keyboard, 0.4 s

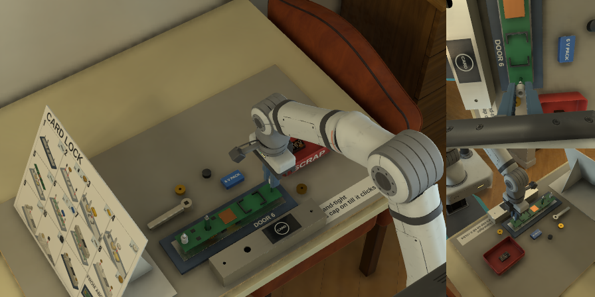R 66 1372 982, 1 100 0, -55 1 84, 14. Camera 2261, -3 79 62, 100 3 0

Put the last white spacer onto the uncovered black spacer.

> f4 s1 x5
